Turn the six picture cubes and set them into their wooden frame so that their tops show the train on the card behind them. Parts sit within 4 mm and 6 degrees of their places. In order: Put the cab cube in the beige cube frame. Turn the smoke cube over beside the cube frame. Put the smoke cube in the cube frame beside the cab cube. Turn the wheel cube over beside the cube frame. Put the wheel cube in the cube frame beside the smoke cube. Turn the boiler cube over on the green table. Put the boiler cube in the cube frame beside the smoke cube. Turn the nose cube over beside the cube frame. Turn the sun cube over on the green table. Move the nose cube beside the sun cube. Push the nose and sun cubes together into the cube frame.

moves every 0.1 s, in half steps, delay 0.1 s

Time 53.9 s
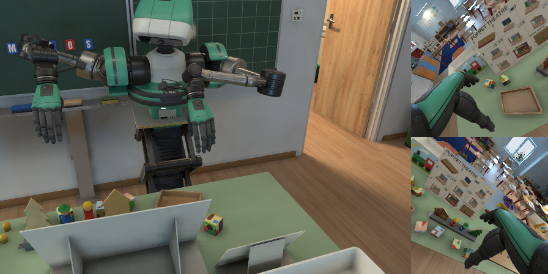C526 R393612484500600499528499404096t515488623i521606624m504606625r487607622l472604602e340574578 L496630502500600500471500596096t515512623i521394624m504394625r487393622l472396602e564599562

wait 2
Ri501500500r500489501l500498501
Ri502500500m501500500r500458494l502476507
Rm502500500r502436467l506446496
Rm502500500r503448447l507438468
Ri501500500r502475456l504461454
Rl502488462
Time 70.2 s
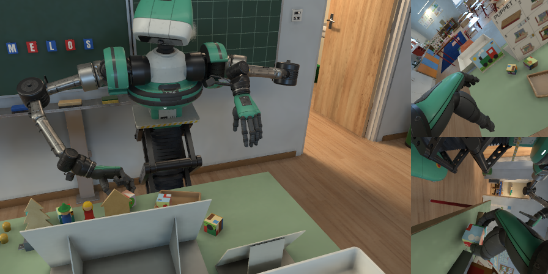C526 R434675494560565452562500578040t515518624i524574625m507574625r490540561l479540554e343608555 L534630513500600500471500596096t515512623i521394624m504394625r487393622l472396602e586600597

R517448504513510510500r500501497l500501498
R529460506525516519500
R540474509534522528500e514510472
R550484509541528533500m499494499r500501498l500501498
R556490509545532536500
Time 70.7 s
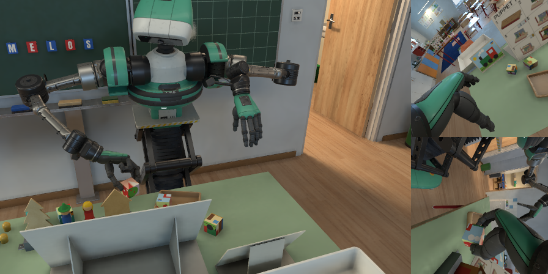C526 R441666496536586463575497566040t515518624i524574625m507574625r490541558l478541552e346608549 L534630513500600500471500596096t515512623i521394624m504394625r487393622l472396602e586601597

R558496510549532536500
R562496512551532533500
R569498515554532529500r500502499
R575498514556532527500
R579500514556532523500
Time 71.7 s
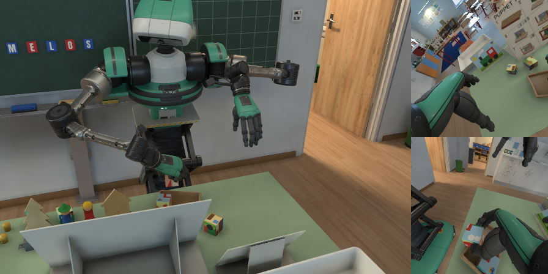C526 R482666508494587550599500513040t515518624i524574625m506574625r490543556l478542551e388625520 L534630513500600500471500596096t515512623i521394624m504394625r487393622l472396602e586601597

R605500528527516502500e579520489
R603504530520512501500e578516494
R586512527512508500500
R565524519
R538538513502502498500
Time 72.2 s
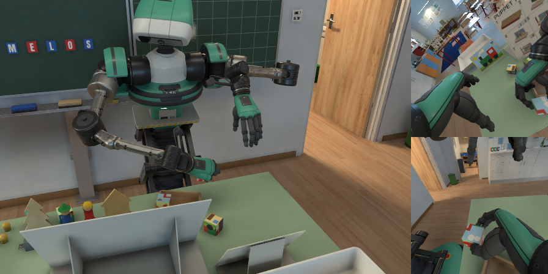C526 R505668516497577564600501503040t515518624i524574625m506574625r490543556l478542551e408629519 L534630513500600500471500596096t515512623i521394624m504394625r487393622l472396602e586601597

R517548506
R504550503
R500546502t500509499i499495499m500496499
R500538500t500503500i500498500m500498500
R500526500t500499500i500501500m500501500
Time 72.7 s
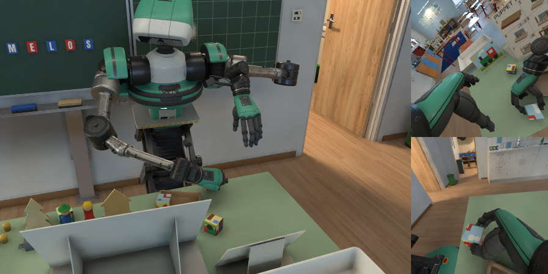C526 R509681517498576565600500503041t515518624i524574625m506574625r490543556l478542551e413635522 L534630513500600500471500596096t515512623i521394624m504394625r487393622l472396602e586601597

R498514500t500499500i500502500
Rt500498500i500502500m500502500
Rt500498500i500502500m500503500
R500498500496500501500t500495500i500506500m500507500r500499501l500499501
R501496504488500502500t500493500i500509500m500509500r500499502
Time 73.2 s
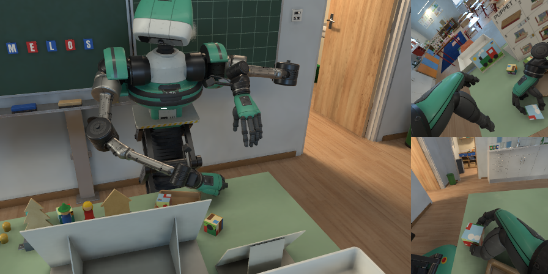C526 R509683517498577564600500503046t515515624i524576625m506577626r490543556l478542551e412635522 L534630513500600500471500596096t515512623i521394624m504394625r487393622l472396602e586601597

R499496506476500501500r500498506l501498505
R500496512458500500500r500499504e462472487
R500494516443500500500r500498507
R499494520437500498500l500500504
R499496520439498498500r500499504l500500504
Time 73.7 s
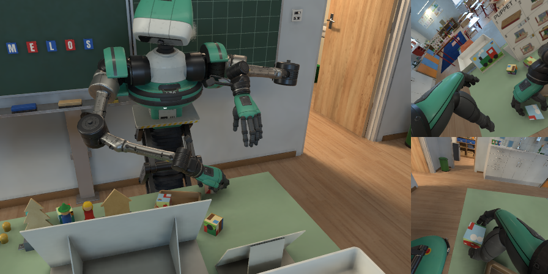C526 R509683519499596527600501502061t515509624i524585625m506585625r491540564l479539556e403628519 L534630513500600500471500596096t515512623i521394624m504394625r487393622l472396602e586600597

R500496516451498498500
R501498510466500499500r500500501
hold
R500498500496500501500
hold
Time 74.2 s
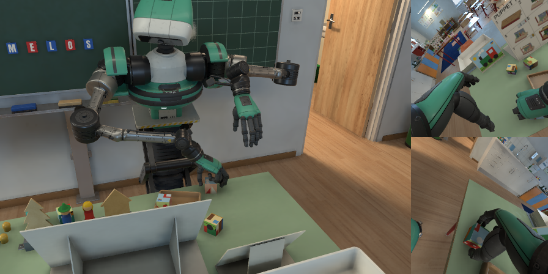C526 R509683520500600500600500502061t515508624i524585625m506585625r490540566l479539559e401625517 L534630513500600500471500596096t515512623i521394624m504394625r487393622l472396602e586600597

hold
hold
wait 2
R498490500t500502500i500499500m500499500
R496482501498502498500t500507500i500497500m500497499r500500499l500500499
R498486498t500505500i500495500m500495500r499500500l501500500
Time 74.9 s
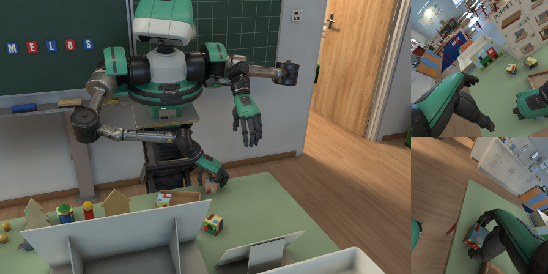C526 R509682520500600500600500502060t515509624i524584625m506585625r490540566l479539559e401624517 L534630513500600500471500596096t515512623i521394624m504394625r487393622l472396602e586600597

Rt500509500i500490500m500490500
Rt500501500i500499500m500499500r500500501l500500501
Rt500506500i500498500m500498500r500500499l500500499
Rt500502500i500497500m500497500r500500501l500499500
Rt500504500
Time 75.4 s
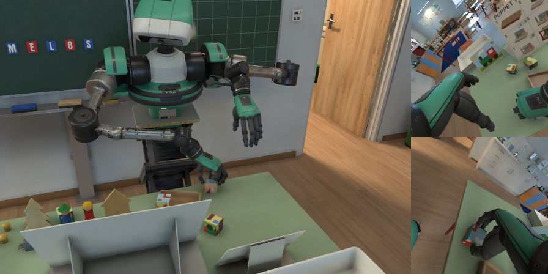C526 R509681520500600499600500501045t515518624i524578625m506578625r490540565l479539559e400624517 L534630513500600500471500596096t515512623i521394624m504394625r487393622l472396602e586600597

Rt500504500i500495500m500495500r500500501l500500501
Rt500502500i500499500m500499500
Rt500507499i499498500m500498499r500501498l500501499
Rt501511498i499496499m500496499r500500497l501500497
Rt501512498i499495499l501500497
R500498500t501512498i500493499m500494499r500500497l501501497
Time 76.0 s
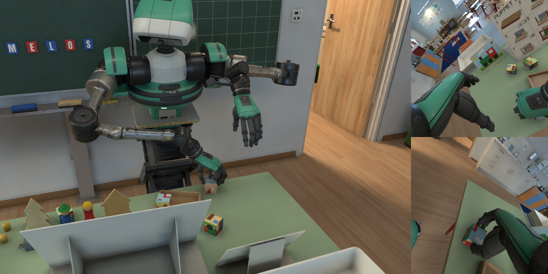C526 R509681520500600499600500501041t515520624i523575625m506576625r490540564l479539557e400624517 L534630513500600500471500596096t515512623i521394624m504394625r487393622l472396602e586600597

R498490500500498500500r500500497l501501497
R496478499500494500500r500500497
R491464491500482500500r500500497l500500498
R485452482500466500500
R476450473500450500500i499494499r500501497l500500498
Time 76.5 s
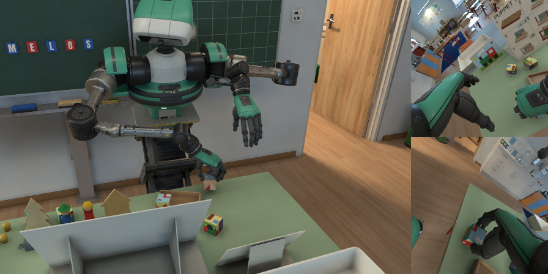C526 R506672517500600499598500521040t515519624i524575625m506575625r490540560l479540554e399620516 L534630513500600500471500596096t515512623i521394624m504394625r487393622l472396602e586600597

R467452466500440500500
R460460459500432500500
R456470456500428498500r500501498l500501498
R451486452502428498500e525492495
R449498448500428500500e535488493
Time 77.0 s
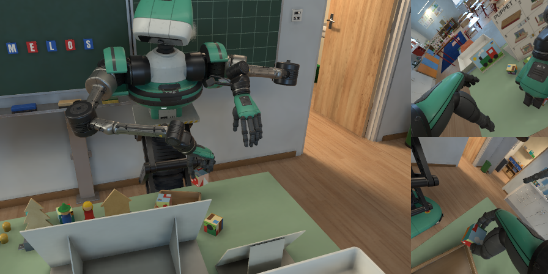C526 R494664505501600500566500576040t515519624i524575625m506575625r490541556l478541551e402617515 L534630513500600500471500596096t515512623i521394624m504394625r487393622l472396602e586600597

R447502449500428500500r499501499l500501500e544488494
R447502451500430502500e546488496
R451502454498438502500e546486496
R461502463498446502500e540486497
R472500473498462502500
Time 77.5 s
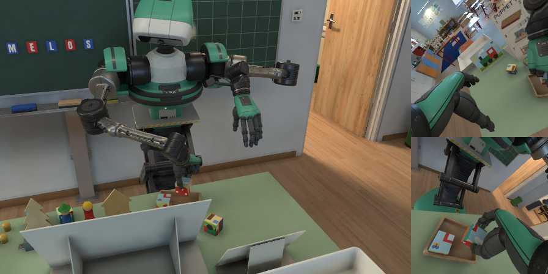C526 R483664494501600500517500598040t515519624i524575625m506575625r490542556l478542551e413614514 L534630513500600500471500596096t515512623i521394624m504394625r487393622l472396602e586600597

R484502484498478502500
R491500493498490502500
R496500499500496502500
hold
hold
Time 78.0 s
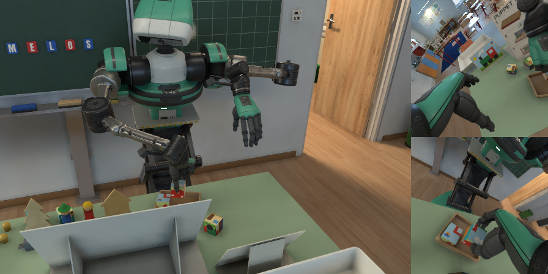C526 R480664492500600500506500600040t515519624i524575625m506575625r490542556l478542551e415613514 L534630513500600500471500596096t515512623i521394624m504394625r487393622l472396602e586601597

hold
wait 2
R500506498
R501512496500502498500
R502518498
R500520500
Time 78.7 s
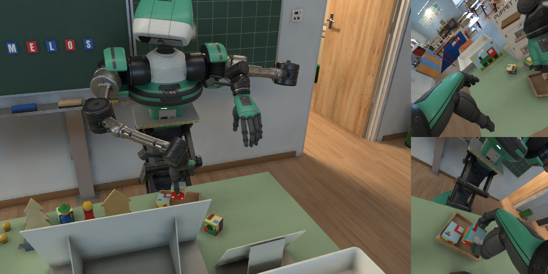C526 R481667491501600500507500600040t515519624i524575625m506575625r490542556l478542551e416614514 L534630513500600500471500596096t515512623i521394624m504394625r487393622l472396602e586601597

R498522500
R498522500
R500522500
R500522500
R500522502
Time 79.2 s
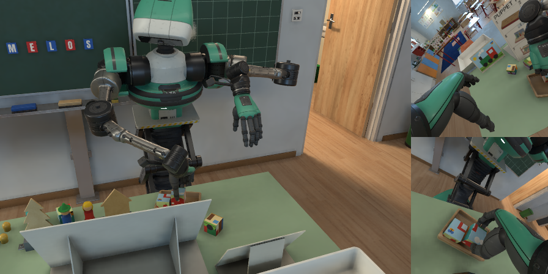C526 R480673491501600500507500600040t515519624i524575625m506575625r490542556l478542551e416617515 L534630513500600500471500596096t515512623i521394624m504394625r487393622l472396602e586601597

R500524500
R496520497
R493512493
R493508491
R493506493
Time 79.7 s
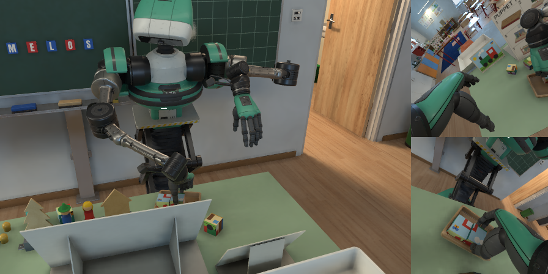C526 R479678490501600500507500600040t515519624i524575625m506575625r490542556l478542551e417619515 L534630513500600500471500596096t515512623i521394624m504394625r487393622l472396602e586601597

R496504497
R498504498
hold
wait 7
Li501500500r500508501l500502501
Li502500500m501500500r500538496l502520507
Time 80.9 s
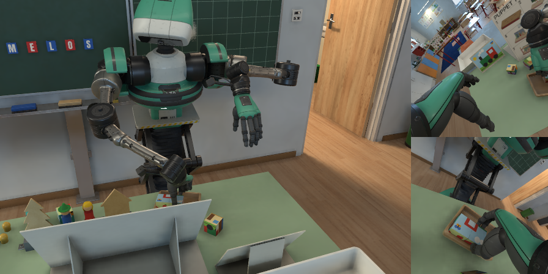C526 R479679489501600500507500600040t515519624i524575625m506575625r490542556l478542551e417619515 L534630513500600500471500596096t515512623i521394624m504394625r488395622l472396602e586601597

Lm502500500r502563471l505552498
Li502500500r502555450l507562471
Lr502528451l505543452
Lr501505472l502514460
Ri500494499m499493498r500501500 Ll501501484
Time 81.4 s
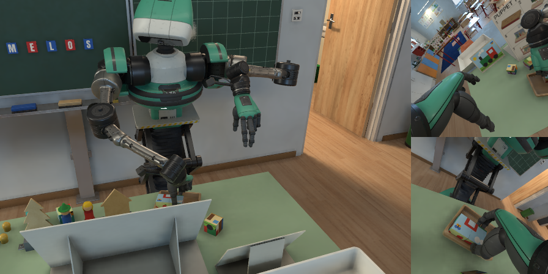C526 R479679489501600500507500600040t515519624i524575625m506575625r490542556l478542551e417619515 L534630513500600500471500596096t515512623i524395624m506394625r490460569l478461563e586601597

Lr500499497l501500498
Rt500506499i500497500m500497499 Lt500495501i500509501m500506500r500500498l501500498
Rt500501500i499500500m501500500r500499500 Lt500489501i500514501m500511500l500499497
R500502500t500499500i500501500m501501500 Lt500489501i500514500m500512500
Rt500498500i500502500m500502500 Lt500487500i500511500m500512500
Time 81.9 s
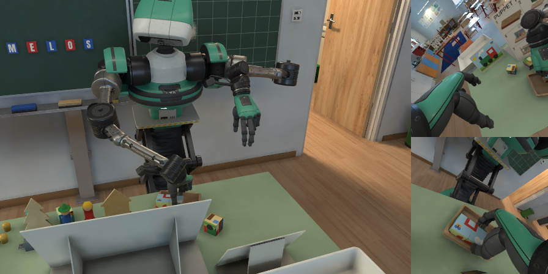C526 R479679489501600500508500600043t515518624i524576626m507576625r490542556l478542551e418619515 L534630513500600500471500596079t515501624i524409625m506405625r490460566l479461560e586601597

Rt500498500i500502500m500502500 Lt500489500i500505500m500511500
Rt500497500i500503500m500503500 Lt500494500i500504500m500505500
Rt500494500i500505500m500505500r500500503l501498502 Li500501500m501500500
Rr500499504l500499503 Lt500491500i500505500m500503500r500500499l500500499
Rr500499507l501498505 Lt500498500i500501500m500503500r501500500
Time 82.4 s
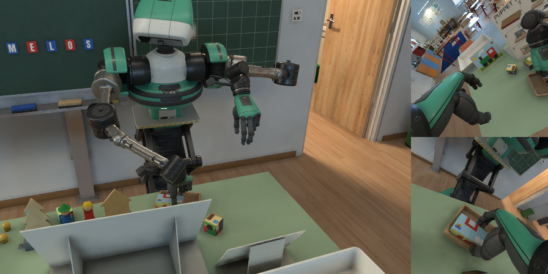C526 R479679489501600500507500600054t515512624i524582626m507582625r490541559l478541553e418619515 L534630513500600500471500596060t515490624i524416625m506413625r490460566l479461559e586601597

Rl500500504 Lt500492500i500504500m500505500r500500499
Rr500500504l500499502 Lt500503500i500498500m500501500r500500501
Rr500500502l500500502 Ll500500501
Rr500500502 Li500498500m500499500
Rr500500502
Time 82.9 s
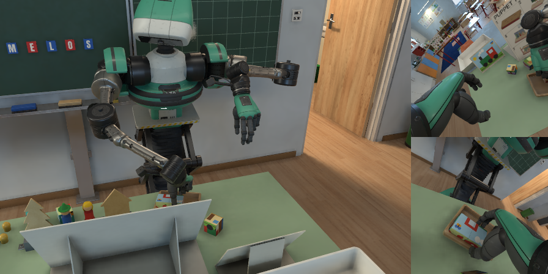C526 R479679489501600500507500600056t515511624i524582626m507582625r490540565l478540558e418619515 L534630513500600500471500596061t515491624i524415625m506415625r490460566l478461560e586601597

R500494500l501500501
R500484500
R491472505l500500501e479484495 L496504497500500498500
R478460513 L484512488
R457456524l500499501 L468524472501500496500
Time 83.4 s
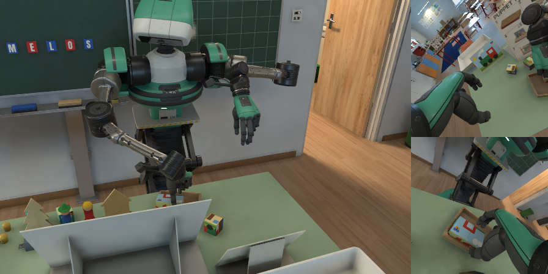C526 R476672491501600500507500600056t515511624i524582626m507582625r490541566l478540559e413617514 L532632511501600500471500596061t515492624i524415625m506415625r490460566l478461560e585601595

R432458537 L452540456503500492500e472510429
R413462546 L438554444503500490500e458514413
R400464554 L427560437503500490500e445520407
R395466559502500502500 L424564434502500488500e433522404
R395468559 L422566432502500488500e423522409
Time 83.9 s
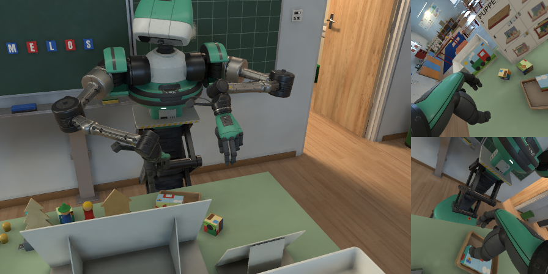C526 R453664503501600499507501600056t515511624i524582626m507582625r490541566l478539560e383614518 L517646497510599504471500596061t515492624i524415625m506415625r490460566l478461560e572605571

R401470556 L422566432502500488500
R406472553 L424564432502500488500
R423476545 L424566432502500488500
R445484530 L422566432500502488500
R468490516 L427564435501502490500
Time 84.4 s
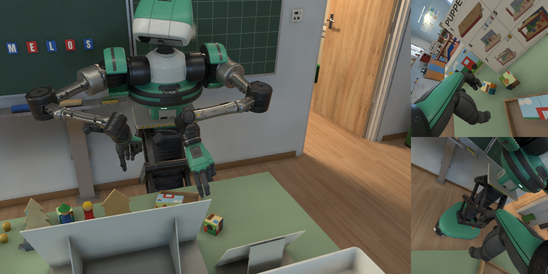C526 R431657516501600499507501600056t515511624i524582626m507582625r490541566l478539560e361609531 L496664478522597507471499596061t515492624i524415625m506415625r490460566l478461560e546612551

L435558440501500490500e392514466
L447546453501500492500e406508478
R500500500 L463530467
L481518482500500498500
L493508493
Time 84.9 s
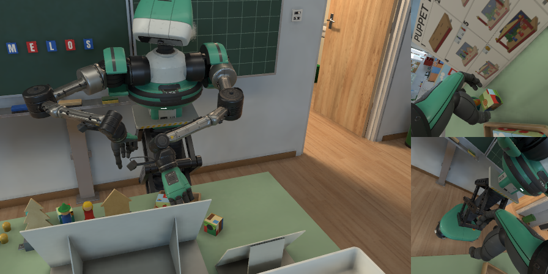C526 R429657516500600500507500600056t515511624i524582626m507582625r490541566l478539560e360609532 L484675466528596509471499596061t515492624i524415625m506415625r490460566l478461560e524615546

hold
hold
hold
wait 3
L504506501
L506516503498502500500t500497500i500503500m500503500
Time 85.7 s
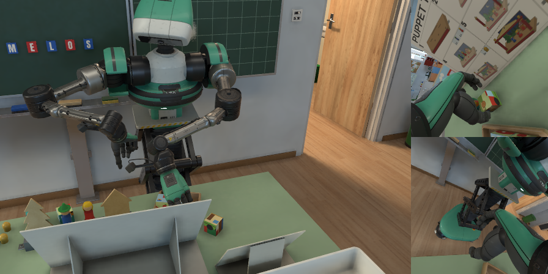C526 R429657516500600500507500600056t515511624i524582626m507582625r490541566l478539560e360609532 L484675466528596509471500596061t515492624i524415625m506415625r490460566l478461560e523615546

L506526503t500495500i500502500m500502500r500500499l501500499
L506530503t500498500i500502500m500502500l501500500
L506526503t500497500i500502500m500502500l500500499
L504520501i500503500m500503500
L504510501t500492500i500508500m500508500
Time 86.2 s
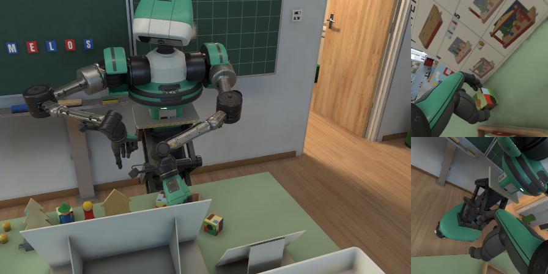C526 R429657516500600500507500600056t515511624i524582626m507582625r490541566l478539560e360609532 L486682467528596508472501596055t515488624i524418625m506418625r490460566l479461559e524619547

Lt500499500i500501500m500501500
Lt500495500i500502500m500502500r500500499
Lt500499500i500502500m500502500r500500501l501500501
Lt500496500i500505500m500505500r500500501
Lt500496500i500505500m500505500
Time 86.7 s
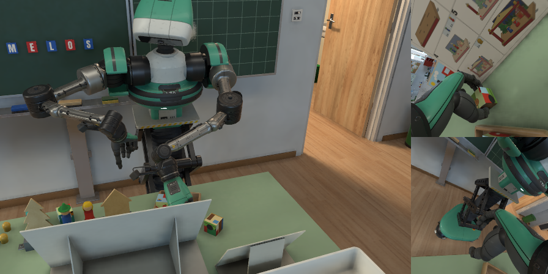C526 R429657516500600500507500600056t515511624i524582626m507582625r490541566l478539560e360609532 L486683467528596508472501596044t515483624i524423625m506423625r490460566l479461559e525619547

Lt499500500i500502500m500502500
Lt500495499m500501499r500500499l500500499
Lt501491498i500503499m500503498r500500497l500500497
L500498500t501487498i499504499m500505498
L500490502500500502500t501489498i499505499r500500497l501500497
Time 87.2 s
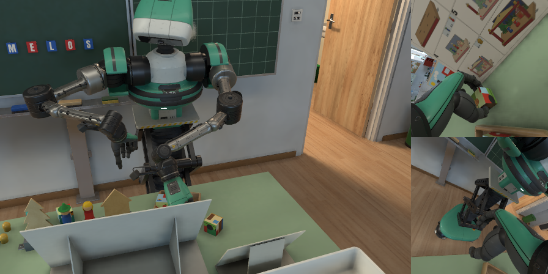C526 R429657516500600500507500600056t515511624i524582626m507582625r490541566l478539560e360609532 L486683467528596508472501596041t515481624i524425625m506425625r490460564l479461558e525619547

L504476503499504506500i499506499m500506499r500500497l501499497
L513458510498512516500r500500497
L525444519496520529500r500500497l500500498e602482523
L540438531496528543500r500500497l500500498e635486546
L552440543495534555500e649498575
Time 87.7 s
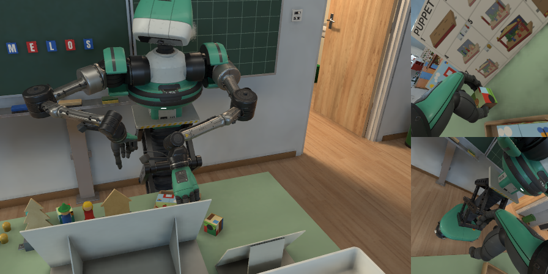C526 R429657516500600500507500600056t515511624i524582626m507582625r490541566l478539560e360609532 L492670472503600502489499599040t516481624i523425625m506425625r490460559l479460554e546616552

L564456554498538561500r500499497l500499498e642510598
L569476559502542562500e620514609
L571498561508542561500e587524603
L572514557512540561500r499499499l500499499e551548590
L567534547516538560500e515564563
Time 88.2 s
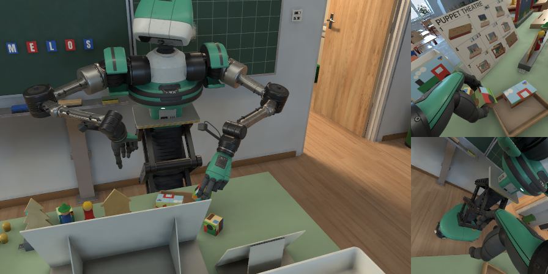C526 R429657517500600500507500600056t515511624i524582626m507582625r490541566l478539560e360609532 L506667487456589513524498597040t516481624i523425625m506425625r490459557l479459552e573622579

L558552541518536556500
L542558531514530546500r500498499
L525558521511522535500
L512546513507512519500
L505532505505506507500
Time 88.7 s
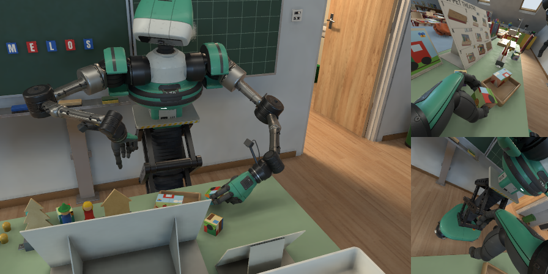C526 R429657516500600500507500600056t515511624i524582626m507582625r490541566l478539560e360609532 L516681495433565536547501588040t515481624i523425625m506425625r490457556l478458551e567635581

L508520499
L512516496t500492499i500504500m500504499
L513514494t500497500i500501500m500501500
L511514492t500501500i500499500m500499500
L507508495t500501500i500499500m500499500
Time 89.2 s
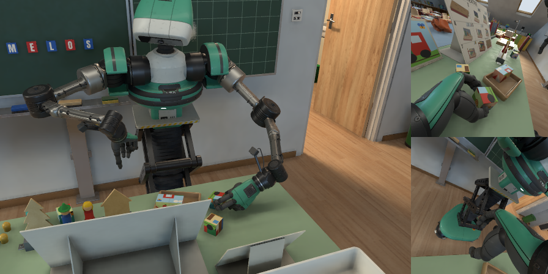C526 R429657517500600500507500600056t515511624i524582626m507582625r490541566l478539560e360609532 L518685494433564537548500588042t515482624i524424625m506424625r490457556l478458551e564637578

Lt500502500i500498500m500498500
Lt500502500i500497500m500498500
L500498502498500498500t500506500i500494500m500494500r500501501l500501501
L498498502495500491500t500508500i500493500m500492500r500500503l500501504
L494496503489500481500i500494500r500501504l500501503
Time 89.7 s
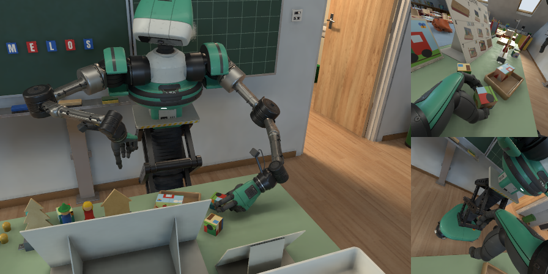C526 R429657516500600500507500600056t515511624i524582626m507582625r490541566l478539560e360609532 L518685494436568535548500588057t515489624i524417625m506417625r490458558l478459553e565636578

L492492503481500466500r500502507l501501505
L491488505473500453500l501501504e542464529
L487488508471500447500r500501504l501501504e542456525
L485490508471500447500r500500502
L485492508471500447500r500500502
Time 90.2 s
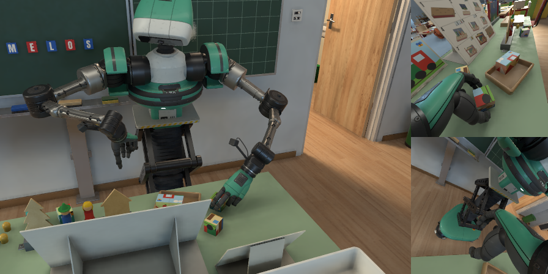C526 R429657517500600500507500600056t515511624i524582626m507582625r490541566l478539560e360609532 L517684495474595515548500588061t515491624i524415625m506415625r490460565l479461559e574628584

L487494508471500449500l500500501
L491494505477500461500
L494496503484500474500
L498498500492500487500
hold
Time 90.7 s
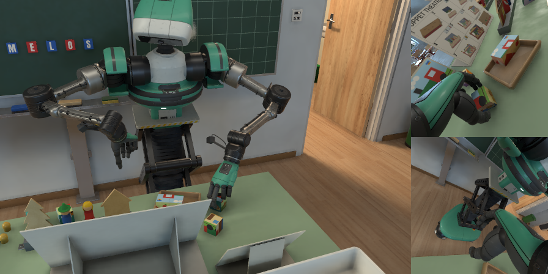C526 R429657517500600500507500600056t515511624i524582626m507582625r490541566l478539560e360609532 L516683495500600500548500588061t515491624i524415625m506415625r490460566l479461559e576624585

hold
hold
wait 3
L502494502t500497500i500501500m500501500
L502490502500498500500t500493500i500504500m500503500r500500499l500500499
L502492502t500495500i500505500m500505500r500500501l501500500
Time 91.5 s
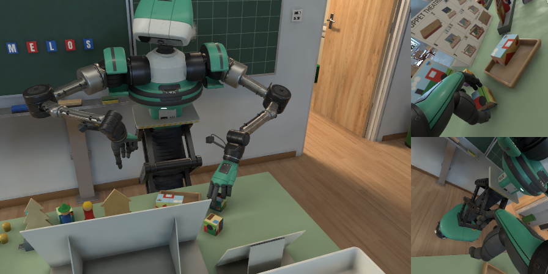C526 R429657516500600500507500600056t515511624i524582626m507582625r490541566l478539560e360609532 L516682496500600500548500588058t515489624i524416625m506416625r490460566l479461559e576624585

Lt500491500i500510500m500510500
Lt500499500i500501500m500502500r500500501l500500501
Lt500495500i500502500m500502500r500500499l500500499
Lt499500500i500502500m500502500r500500499l499500500
Lt500496500i500505500m500505500l501500500
Lt500496500i500505500m500505500l500500501
